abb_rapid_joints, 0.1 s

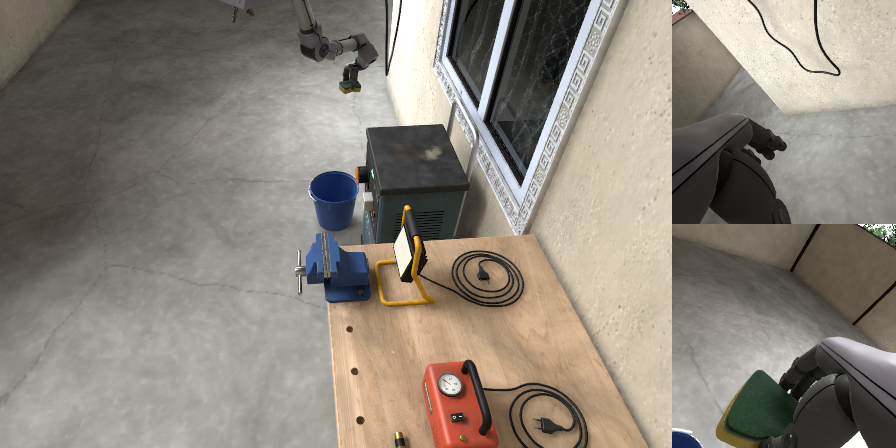R joints 14 -2 66 39 -71 -77, 466 -132 862, -4 9 -100, 37 93 7, 41, tips 15 16 125, 23 71 125, 5 71 126, -13 72 122, -32 64 109. L joints -42 72 112 23 -27 51, 372 493 1052, 0 0 -100, -100 0 0, 96, tips 15 12 123, 26 -105 124, 5 -106 125, -16 -106 122, -40 -102 103. Torso joints 674. Base. Camera -1099 -1403 1933, 53 46 -71, 65 -76 0
T_ROB_R: MoveAbsJ [14.5,-1.9,65.9,39.2,-70.9,-76.9], vmax, fine, tool0;
T_ROB_R: g_MoveTo 40.6;
T_ROB_R: Set_thumb [15.3,15.5,125.1];
T_ROB_R: Set_index [22.6,71.1,125.5];
T_ROB_R: Set_middle [5.0,71.0,125.5];
T_ROB_R: Set_ring [-13.0,71.9,122.1];
T_ROB_R: Set_little [-31.6,64.1,109.4];
T_ROB_L: MoveAbsJ [-42.3,71.8,112.1,22.7,-27.1,51.2], vmax, fine, tool0;
T_ROB_L: g_MoveTo 96.0;
T_ROB_L: Set_thumb [15.0,12.0,123.1];
T_ROB_L: Set_index [25.9,-105.4,124.4];
T_ROB_L: Set_middle [5.0,-106.2,125.3];
T_ROB_L: Set_ring [-16.1,-106.3,121.7];
T_ROB_L: Set_little [-39.7,-102.0,103.2];
Set_torso [674.4];
Set_base [0.0,0.0,0.0];

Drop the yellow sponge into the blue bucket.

T_ROB_R: MoveAbsJ [14.4,-1.6,66.1,39.5,-70.9,-77.0], vmax, fine, tool0;
T_ROB_R: g_MoveTo 25.3;
T_ROB_R: Set_thumb [15.4,24.6,124.3];
T_ROB_R: Set_index [22.6,67.8,124.9];
T_ROB_R: Set_middle [5.0,69.1,125.7];
T_ROB_R: Set_ring [-13.0,69.8,121.4];
T_ROB_R: Set_little [-31.8,63.7,109.4];
T_ROB_L: MoveAbsJ [-41.2,70.4,112.6,24.0,-28.5,48.8], vmax, fine, tool0;
Set_base [0.0,19.5,2.2];
